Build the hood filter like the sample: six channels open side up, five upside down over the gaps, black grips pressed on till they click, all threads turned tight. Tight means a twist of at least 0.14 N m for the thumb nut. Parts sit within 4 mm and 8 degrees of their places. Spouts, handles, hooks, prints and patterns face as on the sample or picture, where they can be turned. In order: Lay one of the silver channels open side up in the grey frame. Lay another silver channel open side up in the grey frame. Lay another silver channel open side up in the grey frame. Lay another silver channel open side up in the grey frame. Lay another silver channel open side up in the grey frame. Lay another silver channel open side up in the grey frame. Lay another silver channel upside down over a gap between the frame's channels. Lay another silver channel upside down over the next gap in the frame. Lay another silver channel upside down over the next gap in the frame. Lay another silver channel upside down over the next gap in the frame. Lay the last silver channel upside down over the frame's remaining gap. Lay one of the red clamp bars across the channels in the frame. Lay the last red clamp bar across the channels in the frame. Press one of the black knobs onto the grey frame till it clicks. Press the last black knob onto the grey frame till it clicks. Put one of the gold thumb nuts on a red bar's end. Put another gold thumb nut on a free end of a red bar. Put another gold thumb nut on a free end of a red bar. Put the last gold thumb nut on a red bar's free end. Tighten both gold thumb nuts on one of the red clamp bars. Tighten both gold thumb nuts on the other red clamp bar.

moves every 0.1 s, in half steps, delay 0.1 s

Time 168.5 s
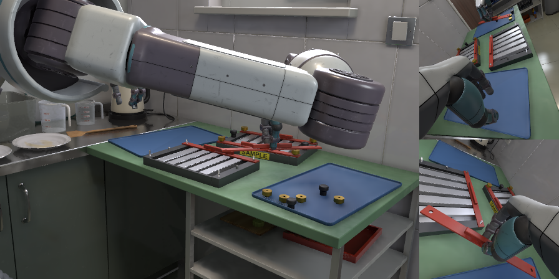C515 R543588567500600499479501598008t522544653i531571655m506573655e554534429 L422577658499600500406500534035t521470654i530415654m505414654e298519623

R396500513501540502500
R396500515501540502500
R396500515500540500500
R394500515500540500500
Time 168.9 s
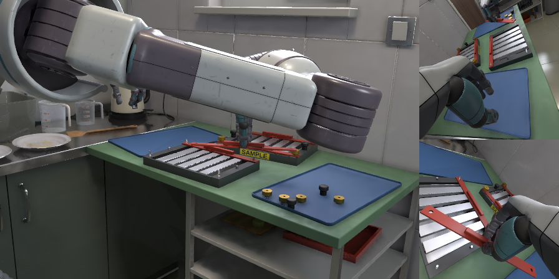C515 R522588569499600500507500600008t522544653i531571655m506573655e553536431 L422577658499600500406500534035t521470654i530415654m505414654e298519623

R396500515500542500500e497534571
R396500515500542500500e495536585
R396500513500540500500e490540598
R394502513500540500500e483546611
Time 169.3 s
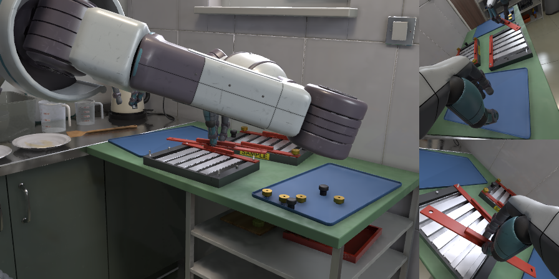C515 R502588572499600501535500594008t522544653i531571655m506573655e553543444 L422577658499600500406500534035t521470654i530415654m505414654e298519623

R396506515498540501500e474548623
R410520513498534501500
R430538509498526499500
R459544503498516499500
